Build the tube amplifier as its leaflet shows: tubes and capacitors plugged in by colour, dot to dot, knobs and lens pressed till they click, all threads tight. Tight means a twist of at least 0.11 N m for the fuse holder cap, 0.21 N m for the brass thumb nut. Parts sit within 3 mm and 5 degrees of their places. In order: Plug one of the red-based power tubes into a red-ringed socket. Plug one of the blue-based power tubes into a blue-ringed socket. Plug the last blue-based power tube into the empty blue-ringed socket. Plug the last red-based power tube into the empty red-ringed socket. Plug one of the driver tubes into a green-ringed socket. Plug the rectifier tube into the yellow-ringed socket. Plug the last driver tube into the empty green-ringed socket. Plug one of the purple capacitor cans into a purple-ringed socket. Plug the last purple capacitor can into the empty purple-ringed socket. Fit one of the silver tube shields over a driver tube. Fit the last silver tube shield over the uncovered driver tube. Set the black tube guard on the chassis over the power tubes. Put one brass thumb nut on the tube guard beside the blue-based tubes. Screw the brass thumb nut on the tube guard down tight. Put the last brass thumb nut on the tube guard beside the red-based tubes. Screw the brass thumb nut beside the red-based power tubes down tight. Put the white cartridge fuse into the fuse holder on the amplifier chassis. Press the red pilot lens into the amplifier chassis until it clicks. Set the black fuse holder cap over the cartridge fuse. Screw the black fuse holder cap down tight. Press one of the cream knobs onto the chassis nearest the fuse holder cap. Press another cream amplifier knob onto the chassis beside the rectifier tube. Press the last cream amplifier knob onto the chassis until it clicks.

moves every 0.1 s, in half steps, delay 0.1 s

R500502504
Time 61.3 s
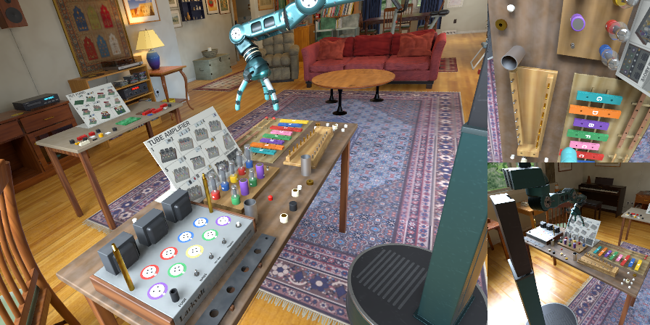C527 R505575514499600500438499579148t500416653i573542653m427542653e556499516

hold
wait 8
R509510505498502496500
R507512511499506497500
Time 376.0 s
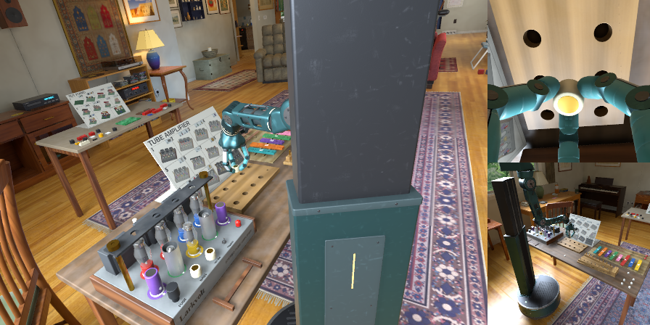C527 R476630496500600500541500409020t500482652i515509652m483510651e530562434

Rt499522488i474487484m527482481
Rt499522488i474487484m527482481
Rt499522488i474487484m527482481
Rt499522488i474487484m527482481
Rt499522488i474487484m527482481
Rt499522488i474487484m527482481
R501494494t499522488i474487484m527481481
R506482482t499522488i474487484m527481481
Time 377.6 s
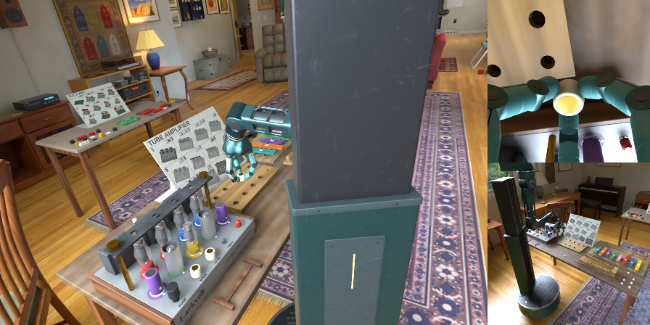C527 R482623463500600501532501405020t500482652i515509652m483510651e548564420

R484502379498514499500t499522487i474487484m527481480
R475504378498514499500t499522488i474487484m527481480
R465508379498512499500t499522488i474487484m527481480
R459512382497510498500t499522488i474487484m527481480
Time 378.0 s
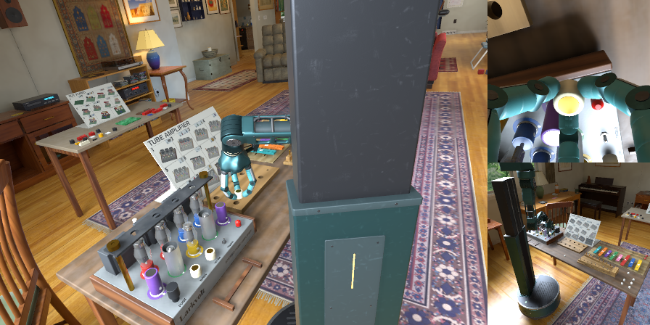C527 R480623437500600501523501403020t500482651i515509652m483510651e550564423

R456516390496510500500t499522488i474487484m527481480
R457522404497508501500t499522488i474487484m527481480
R464528427498506499500t499522488i474487484m527481480
R477532456t499522488i474488484m527481480
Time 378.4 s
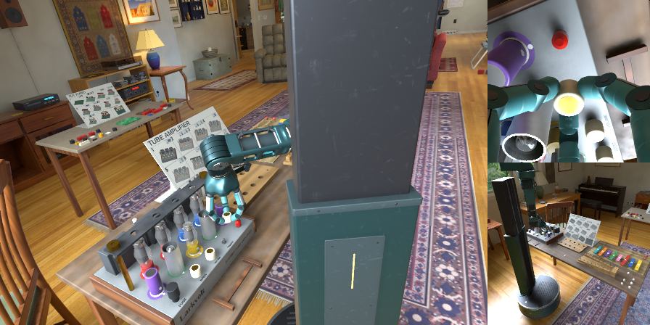C527 R471627414499600501516501401020t500482651i515509652m483510651e536564420

R489526479t499522488i474488484m527481480
R495512492t499520489i476489486m525482482
Rt499518491i479491489m523483485
R500500500t499515492i482492491m520485487
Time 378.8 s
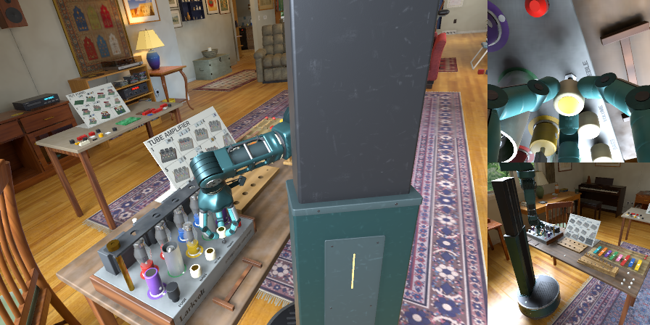C527 R468632408500600501515501401020t500482651i515509652m483510651e530563417

Rt499516492i482492491m520485487
Rt499516492i482492491m520485487
R503502499t499516492i482492491m520485487
R504506500t499516492i482492491m520485487
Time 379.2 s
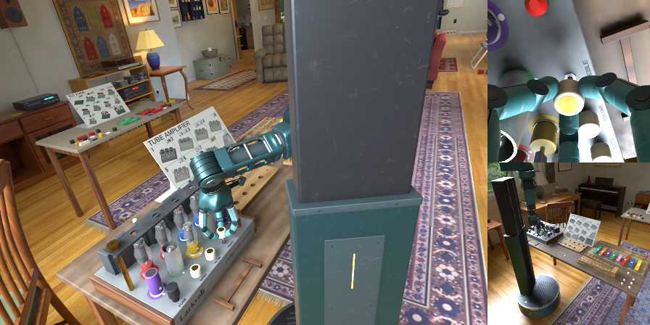C527 R468632408500600500515500401021t500482652i516509652m483510651e530563417

R504510500t499516492i482492491m520485487
R501510498t499516492i482492490m520485487
R500510500t499516492i482492490m520485487
R498510499t499516493i482492491m520485487
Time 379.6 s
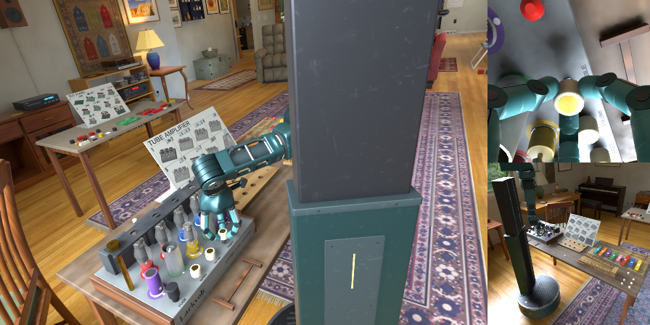C527 R468634408500600500515500401021t500482652i516509652m483510651e530563417

R500512500t499516492i482492491m520485487
R500512500t499516492i482492491m520485487
R502512501t499516492i482492491m520485487
R500512500t499516492i482492491m520485487
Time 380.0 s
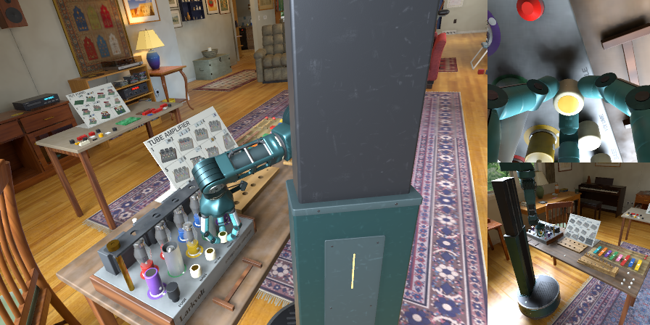C527 R468636408500600500515500401021t500482652i516509652m483510651e529563417

R500512500t499516492i482492491m520485487
R500512500t499516492i482492491m520485487
R502514501t499518491i479491489m523483485
R502518501t499520489i477489486m525482482
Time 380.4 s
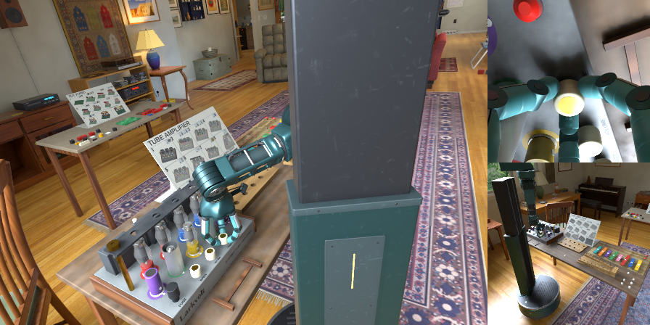C527 R468638408500600500515500401020t500482651i516509652m483510651e528563416

R502522501t499522488i474488484m527481480
R497500501500500500500i473484481m527484482
R500500500m527485483
hold
